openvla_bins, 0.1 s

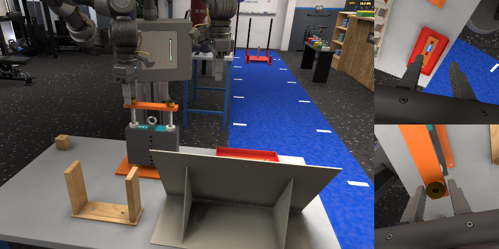R -187 -86 883, -1 90 44, -26 42 -87, 37. L 99 -166 882, -1 90 44, -10 -44 89, 43. Base. Camera 591, 1 -90 -44

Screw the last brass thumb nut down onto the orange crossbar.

128 128 128 128 87 108 101 128 128 128 128 128 128 99 128 128 128
